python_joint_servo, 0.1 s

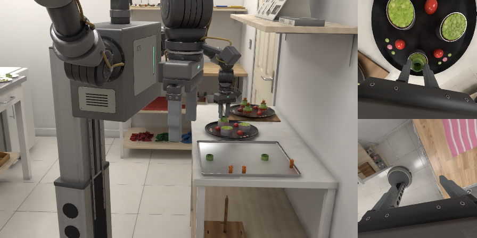R joints -9 131 13 111 -75 38 124, 386 -507 1302, 0 0 -100, 0 -100 0, 110. L joints 88 88 -118 79 -61 5 37, 303 717 947, 0 0 -100, -70 -71 0, 30. Torso joints 871. Base. Camera 541 -1146 1521, -24 92 -30, 97 25 2
right.servo_j([-0.157, 2.283, 0.231, 1.930, -1.303, 0.658, 2.165])
right.gripper.move(0.110)
left.servo_j([1.542, 1.542, -2.051, 1.370, -1.069, 0.093, 0.649])
left.gripper.move(0.030)
torso.move(0.871)
base.move(0.000, 0.000, 0.000)

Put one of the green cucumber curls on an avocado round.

right.servo_j([-0.156, 2.283, 0.230, 1.930, -1.303, 0.657, 2.165])
left.servo_j([1.537, 1.541, -2.053, 1.373, -1.060, 0.093, 0.653])
left.gripper.move(0.045)
